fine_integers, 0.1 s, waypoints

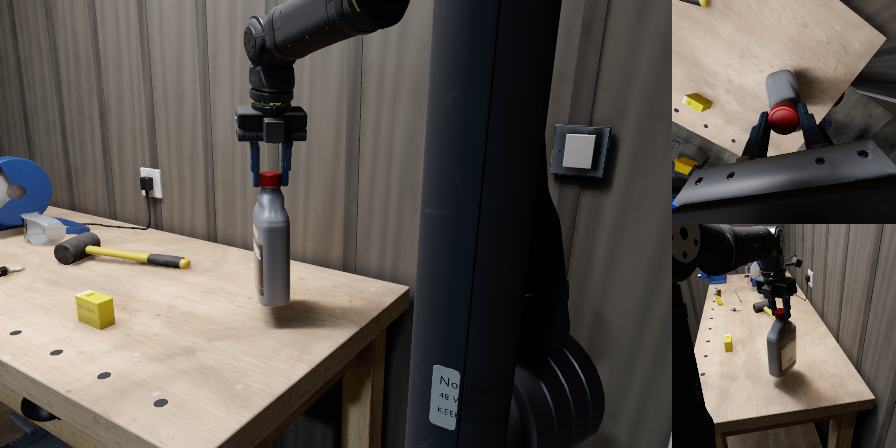R 264 461 256, 15 15 -98, 72 -69 0, 38. Camera -386 -56 394, 83 49 -25, 51 -86 2
26414,46132,25648,-27970,-11968,-3032,3831

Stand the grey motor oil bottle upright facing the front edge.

20196,47399,25950,-26104,-15167,-2704,0
